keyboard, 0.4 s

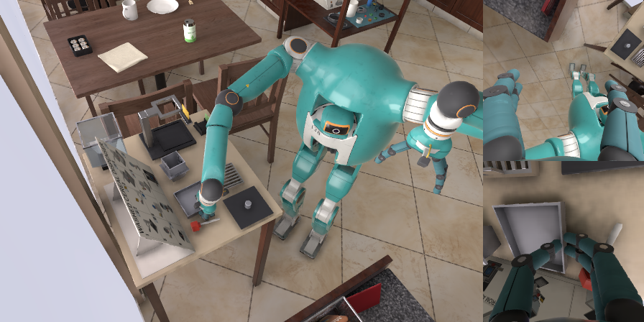R -97 1145 684, -18 95 27, 51 32 -79, 1, tips 0 -10 145, 12 8 146, -12 8 146. L 440 685 527, 0 100 0, -85 0 53, 126, tips 0 75 145, 12 -74 147, -12 -74 147. Base. Camera 1167, 3 78 62, 100 -4 0

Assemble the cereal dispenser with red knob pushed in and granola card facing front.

R> r11 i2 j1 x1 index 0 -1 0 middle 0 -1 0
